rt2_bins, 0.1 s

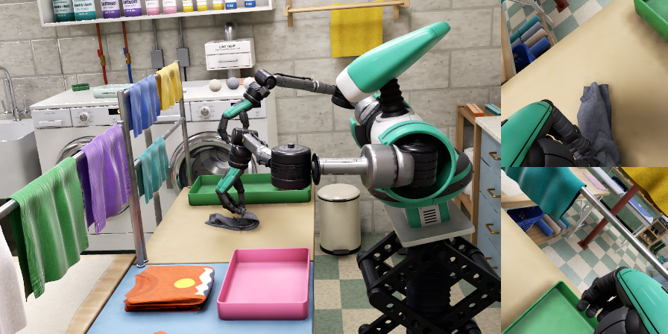R 527 -319 209, 8 2 -100, 98 18 8, 31, tips 15 24 124, 21 70 125, 4 70 126, -13 70 122, -28 72 110. L 511 -76 58, -33 -1 -94, -94 -3 33, 0, tips 12 -38 125, 20 -50 126, 5 -50 126, -13 -47 122, -28 -49 109. Base. Camera 369 1550 675, 6 -96 -29, -100 -4 -8

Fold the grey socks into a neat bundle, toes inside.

0 128 128 128 128 128 128 173 128 128 128 128 128 128 128 128 128 128 128 128 128 128 128 130 128 125 127 130 127 254 128 128 128 128 128 128 128 128 128 128 128 128 128 128 128 128 128 128
